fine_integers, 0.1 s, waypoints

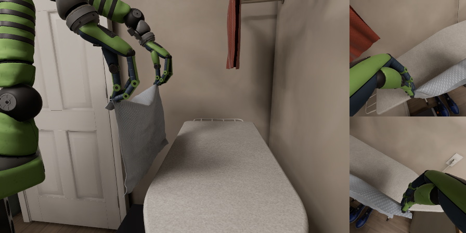R 414 427 1132, -16 1 -99, 65 75 -10, 0, tips 15 35 146, 23 45 143, 6 47 143. L 156 689 1133, -7 -7 -99, -71 -70 10, 0, tips 14 -32 146, 23 -43 144, 6 -45 144. Camera 907 253 1195, -81 54 -23, 57 82 -4
41379,42668,113220,-10580,-27942,759,0,1487,3513,14562,2316,4505,14299,608,4727,14317,15567,68914,113261,28138,-11714,-589,0,1448,-3203,14593,2328,-4311,14351,597,-4458,14402

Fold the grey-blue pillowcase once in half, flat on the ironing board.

42595,43834,111941,-10654,-27950,687,0,1600,4462,14481,2192,4054,14076,596,4466,14204,16729,69946,111972,28140,-11715,-592,0,1558,-4097,14562,2166,-3928,14199,570,-4050,14198
